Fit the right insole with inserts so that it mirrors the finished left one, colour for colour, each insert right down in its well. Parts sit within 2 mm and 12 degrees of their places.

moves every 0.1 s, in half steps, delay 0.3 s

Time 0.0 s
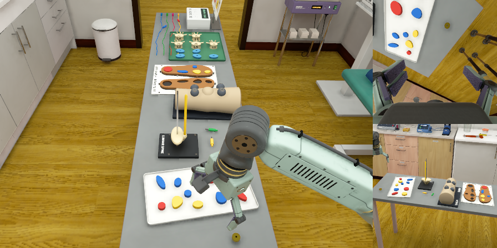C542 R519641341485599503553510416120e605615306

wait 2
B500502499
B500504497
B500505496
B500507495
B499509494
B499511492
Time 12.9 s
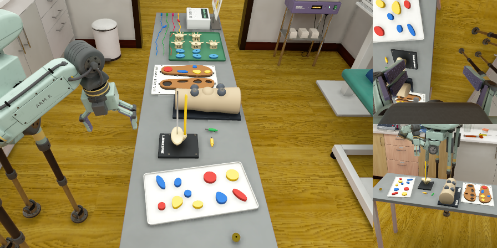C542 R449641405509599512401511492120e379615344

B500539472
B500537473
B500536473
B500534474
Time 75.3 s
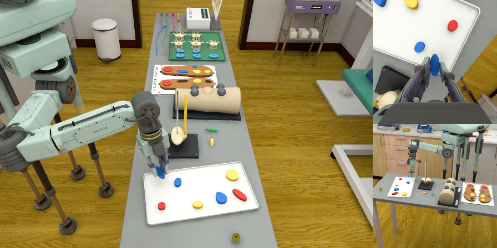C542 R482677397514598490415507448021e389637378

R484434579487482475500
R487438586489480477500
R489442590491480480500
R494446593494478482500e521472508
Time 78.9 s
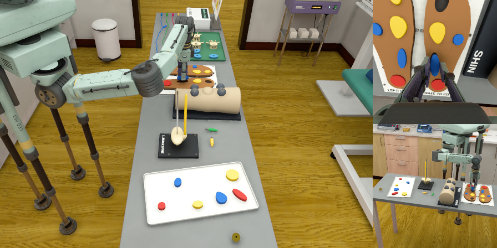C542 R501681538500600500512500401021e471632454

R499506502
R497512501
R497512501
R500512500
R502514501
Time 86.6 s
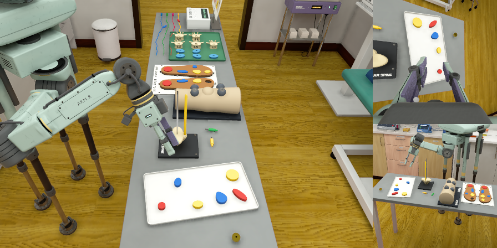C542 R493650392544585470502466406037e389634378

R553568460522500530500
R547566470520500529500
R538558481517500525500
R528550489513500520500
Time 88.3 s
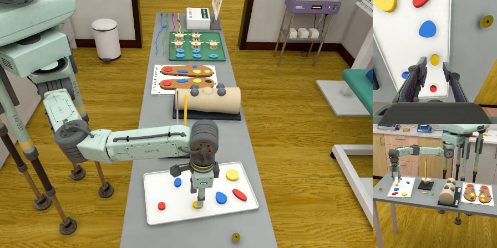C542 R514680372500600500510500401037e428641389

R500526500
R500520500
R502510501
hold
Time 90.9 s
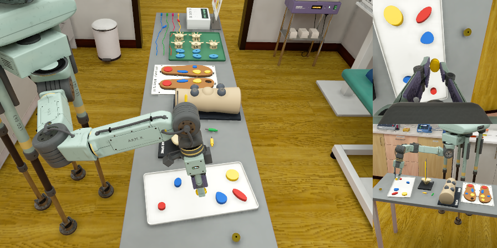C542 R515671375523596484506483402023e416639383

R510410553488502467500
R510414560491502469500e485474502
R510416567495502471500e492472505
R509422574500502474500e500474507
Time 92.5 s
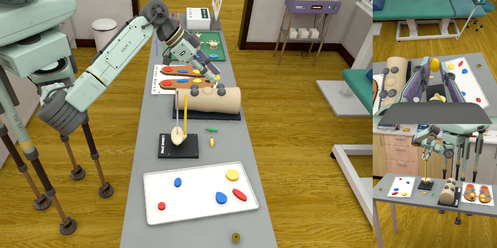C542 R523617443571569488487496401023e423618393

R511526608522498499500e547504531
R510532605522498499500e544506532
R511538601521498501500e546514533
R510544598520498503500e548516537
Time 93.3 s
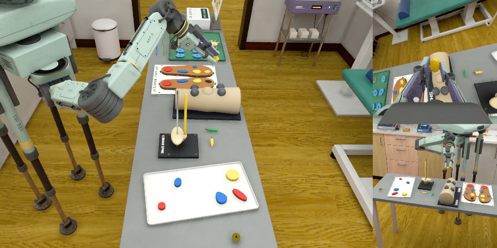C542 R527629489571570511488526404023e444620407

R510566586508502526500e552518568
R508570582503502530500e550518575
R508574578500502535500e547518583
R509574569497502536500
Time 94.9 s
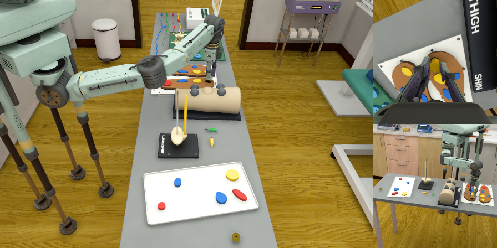C542 R533681539501600500467500406023e473637472

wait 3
R500502500
R497506501
R494508501
R496508502
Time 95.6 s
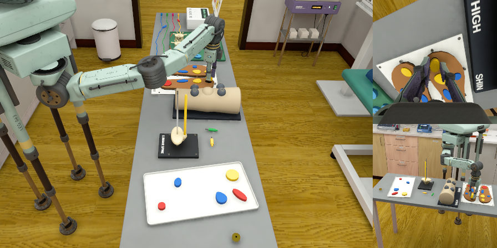C542 R533681539500600500467500406023e473637473

R499508502
R499510502
R500510500
R500510500
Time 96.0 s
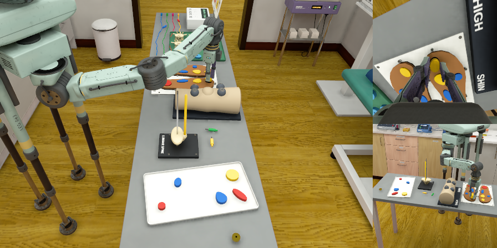C542 R533683539500600500467500406023e473638473

R500510500
R500514500499500502500
R500518500
R500502500500500500500
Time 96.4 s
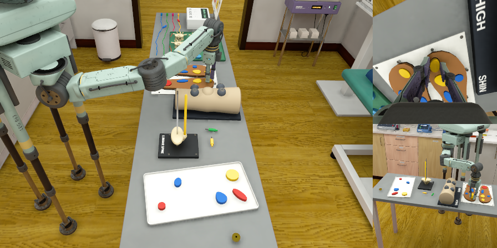C542 R532684539500600500467501406023e473639472

hold
hold
hold
hold
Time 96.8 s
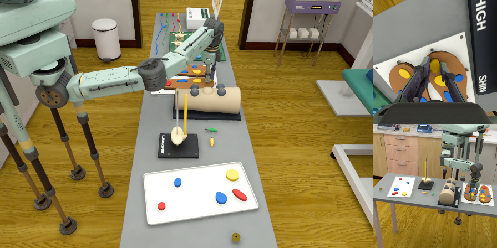C542 R532684539500600501467501406023e474639472

hold
R500494500497500501500
R500488500
R500488500
hold
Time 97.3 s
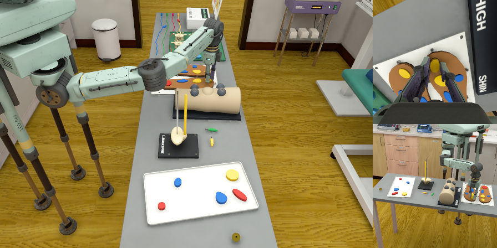C542 R532684539500600500467500406023e474639472

R500498500
hold
R500498500500498500500
R500500500
hold
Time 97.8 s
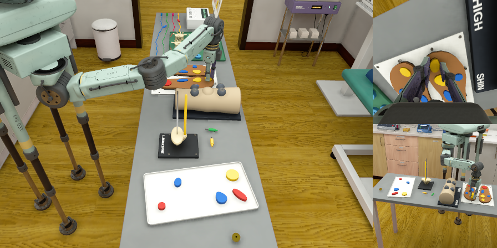C542 R532683539500600499467499406023e473638473

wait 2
R501502498500502500500
R501504498500504500500
R501506498500506500500
R501506498
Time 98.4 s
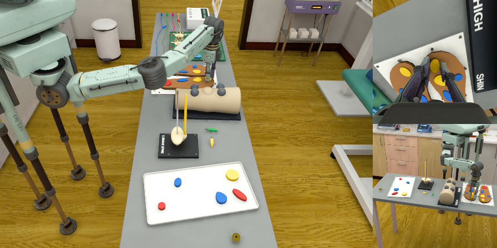C542 R532683539500600499468499405023e473638474

R501506498
R500508500
R498508499
R498510499
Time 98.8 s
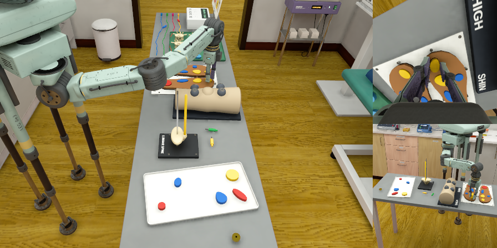C542 R533684539500600499465499406023e473639473

R500514500
R500518500
R500502500500500500500
hold
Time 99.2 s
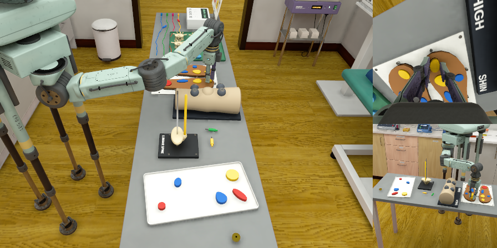C542 R533685539500600500465500406023e474640472

hold
hold
hold
hold
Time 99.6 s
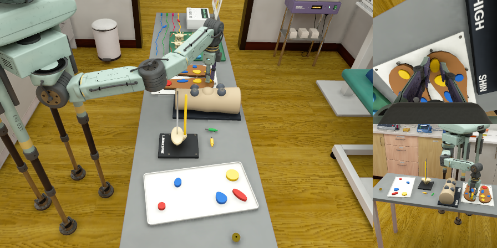C542 R533685539500600500465500406023e474640472

R500502500499500502510
R500502500499500502506
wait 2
R500498500
R500494500
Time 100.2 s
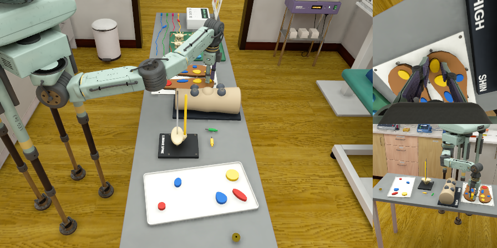C542 R533685539500600499465499406030e474640473

R500490500500500500484
R500492500
hold
hold
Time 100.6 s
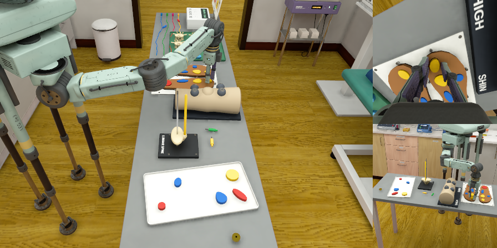C542 R533684539500600499465499406029e474640473

hold
R500506500
R500510500
R500516500
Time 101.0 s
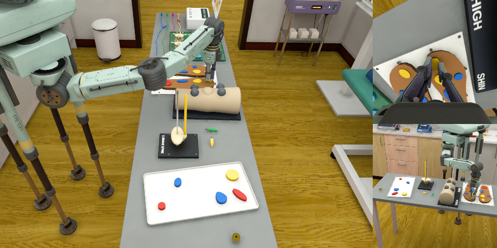C542 R533683539500600499465499406013e473639473

R500520500
R500526500
R500530500
R500536500
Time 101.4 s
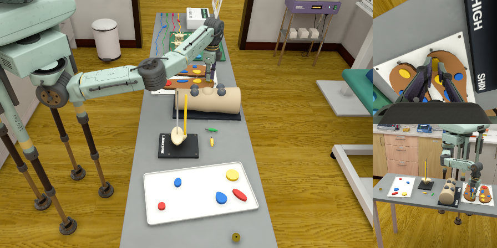C542 R532683539500600500465500406013e474639473

R500540500
hold
R500540500
hold
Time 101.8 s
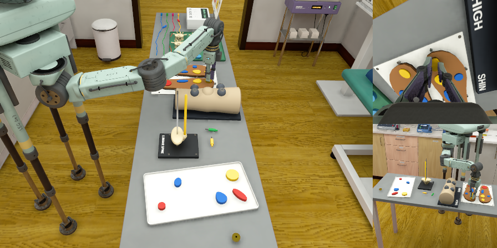C542 R533684539500600500465500406013e474640473

hold
R500544500
R500548500
R500552500
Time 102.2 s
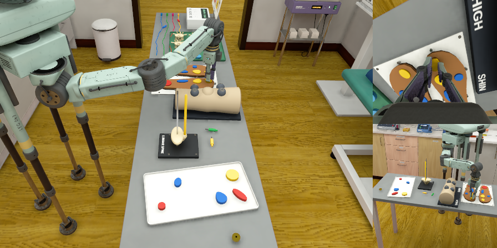C542 R533684539500600500465500406013e474640473

R500554500
hold
hold
R500542500
R500530500
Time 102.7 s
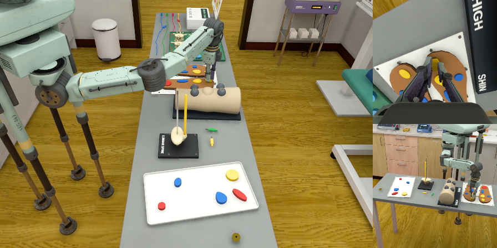C542 R533684539500600501465501406013e474640473

R499516502
R499504502
R500498500
R500494500500500500522
hold
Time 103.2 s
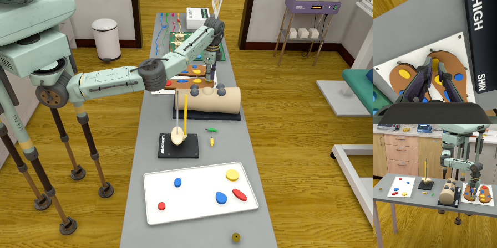C542 R533684539500600500465500406013e474640473

hold
hold
hold
hold
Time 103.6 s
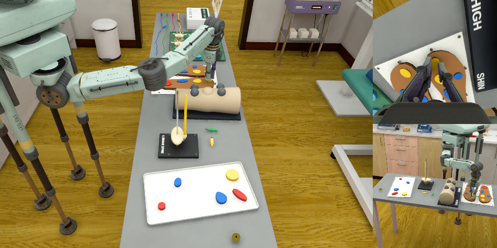C542 R533683539499600500465500406017e473640474

hold
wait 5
R500508500
R500514500500502500500e500500496
R500512500
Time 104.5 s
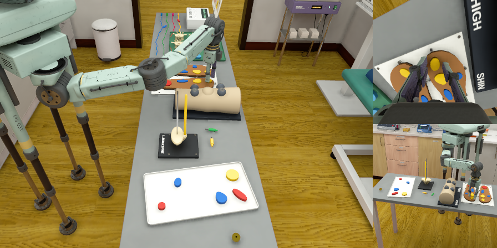C542 R533683539499600500465499406035e473640474

R500506500
hold
hold
R499500502500500500485
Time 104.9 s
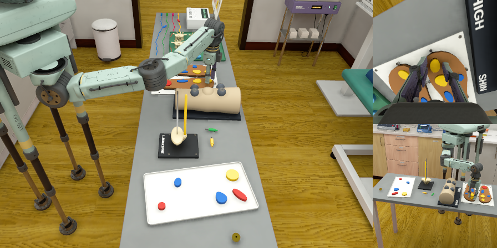C542 R533685539499600500464499407035e474640473

hold
hold
hold
hold
R501500498500500500494
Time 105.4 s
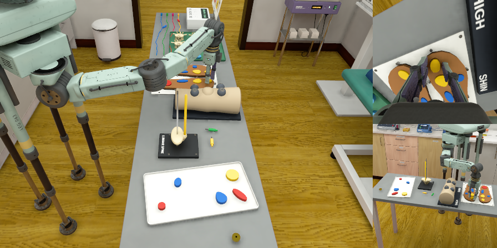C542 R532685539499600500464499407030e474640473

hold
hold
hold
R502500501500496500500
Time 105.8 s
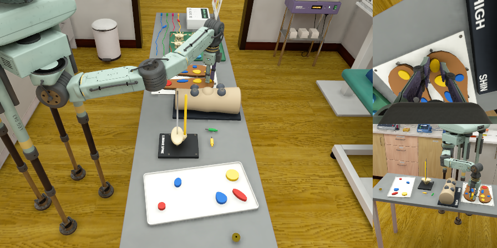C542 R533685539499600500464499407023e474640473

R503498499500494500500
hold
hold
R500500500
hold
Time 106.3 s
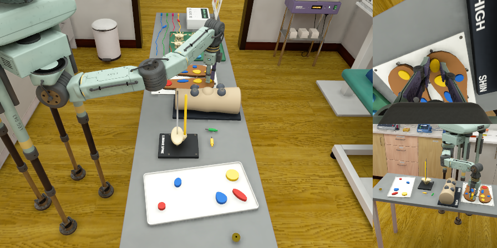C542 R533685539499600500466499406023e474640473

hold
R500502500499498497500
R500504500499498494500
R497504501497500489500
R497504501496500488500
R499502502496500491500
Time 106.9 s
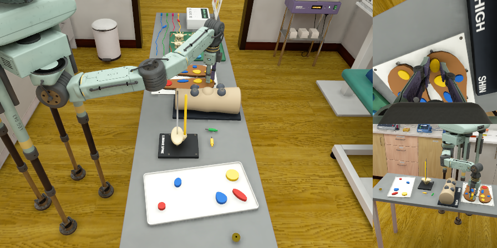C542 R533685539500600499466500406023e474640473

R500500500498500492500
R503500499499500494500
R503498499
hold
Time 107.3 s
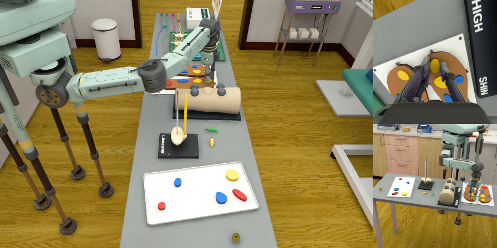C542 R532685539508600497467500406023e474639470

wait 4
R503498499500490500500
R503500499500482500500
R503500499500484500500
R502500501501496498500
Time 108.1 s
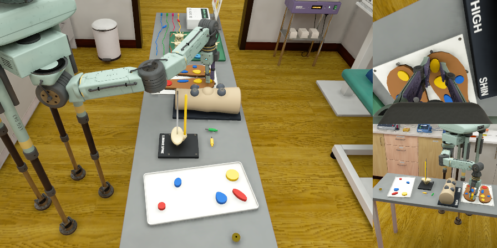C542 R533685539509600497466500406023e474639470

R502500501501514498500
R503500499498526499500
R502500501498526499500
R502500501500518500500e496490502
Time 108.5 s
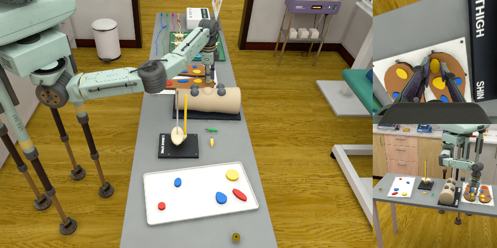C542 R533685539509600497475500403023e474640469

hold
R502500501501498498500
R502500501501488498500
R503500499500484500500
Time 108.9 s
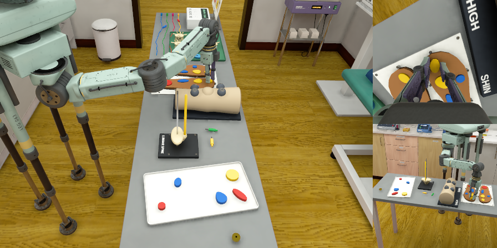C542 R533685539509600495459499409023e474639471

R503500499500488500500
hold
hold
hold
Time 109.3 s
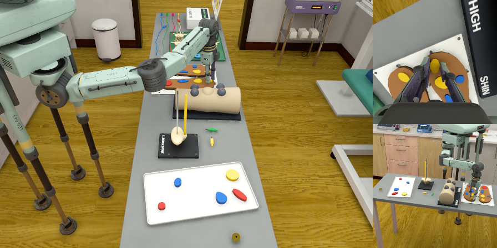C542 R533685539509600496465499406023e474639470

hold
R502502501
R502504501
R500506500
R500508500
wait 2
R500512500
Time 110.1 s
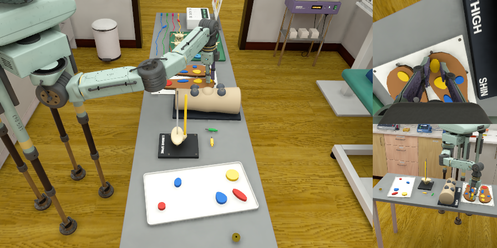C542 R533685539509600496466499406023e474639470

R500516500
R500518500
R502518501
R502518501
hold
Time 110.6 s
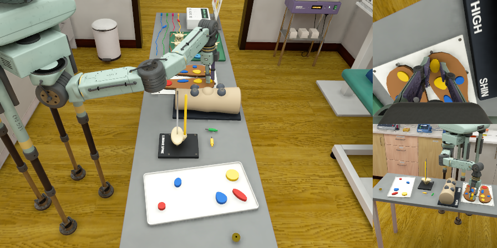C542 R533685539510599496467500406023e474639470

hold
R500510500
R500502500500500500510
R500502500500500500506
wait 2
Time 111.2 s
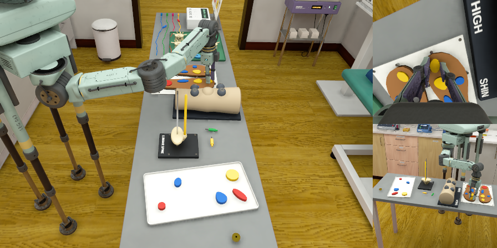C542 R533686539510599496467500406023e474639470

R502500501501500503500
R502492501504500512500
R502484501507500519500
hold
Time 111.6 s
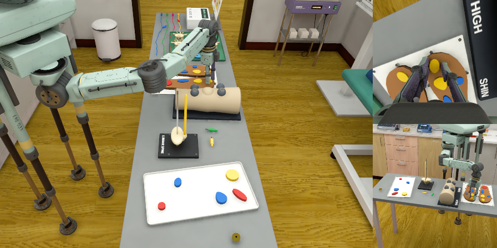C542 R533686539510599496466500406029e474639469

R500496500
R500498500500500500500
R500498500500500500484
R500500500
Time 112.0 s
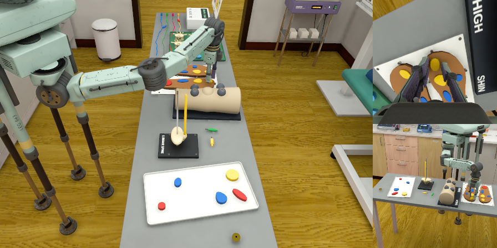C542 R533683539500600500466500406029e473639473

hold
hold
hold
hold
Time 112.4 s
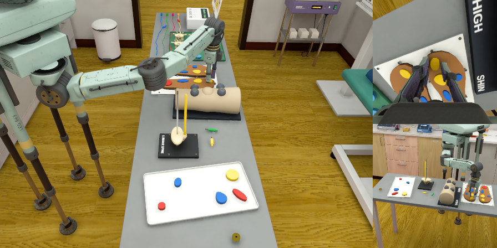C542 R533683539500600500466500406024e473639473

R500504500
R500508500
R500512500
R500512500
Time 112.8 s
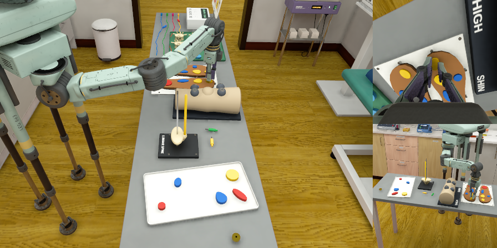C542 R533683539500600500466500406013e473639473

R500518500
R503520499
R503524499
R503528499
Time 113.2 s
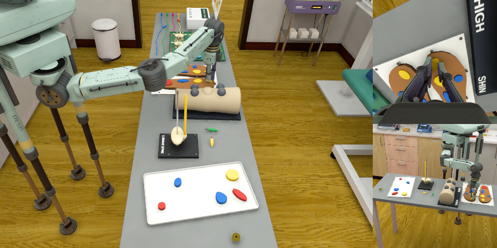C542 R533684539501600500466500406013e474640473

R503526499
R503526499499500502500
hold
hold
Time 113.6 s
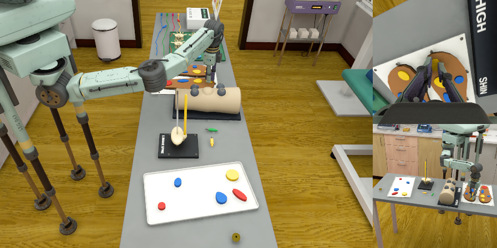C542 R533685539501600500467501406013e474641472

R503518499501500498500
R503508499503500492500
R502490497507500485500
R501470494511500479540e497480440
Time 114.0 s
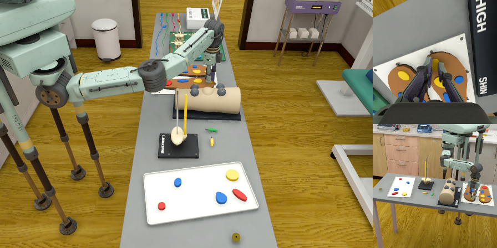C542 R533685539501600500467501406013e474641473

R495446490512500472540
R488432485516500467540
R483432482517500466540
R477436481516500467540
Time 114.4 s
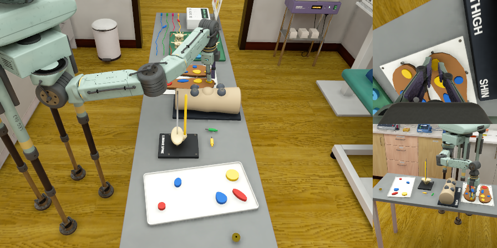C542 R533681538513599506467510406017e474639464

R468436483516500467540
R465438485516500467534e473480427
R467448489513498471500e474482439
R469458493512498477500e479490454
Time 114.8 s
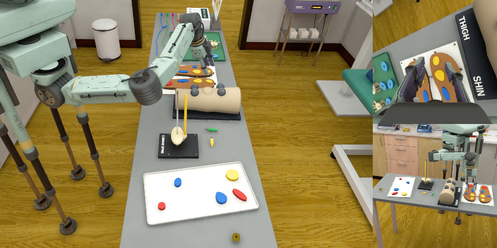C542 R529666534538591517472529409051e470634446

R476472497509500485500
R484482499505500491500
R488490500503500495500
R491494499503500495500
